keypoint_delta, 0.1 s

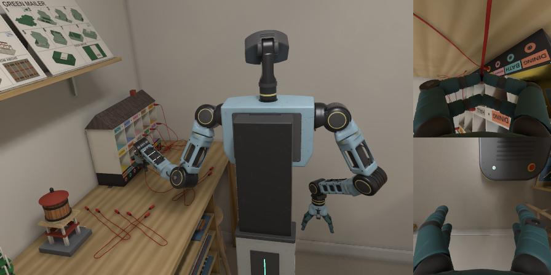R 448 1022 1326, 0 100 0, -96 0 27, 112, tips 19 -66 131, 19 66 131, -19 66 131, -19 -66 131. L -396 732 1584, -20 70 69, -96 0 -28, 2, tips 19 8 109, 19 -10 109, -19 -5 107, -19 6 107. Base. Camera 1681, -3 36 93, 100 8 0

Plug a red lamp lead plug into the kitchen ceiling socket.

R500500500r500500500 L516459514472500483460499487t500493495i500511492m500507495r500493495 B500500500
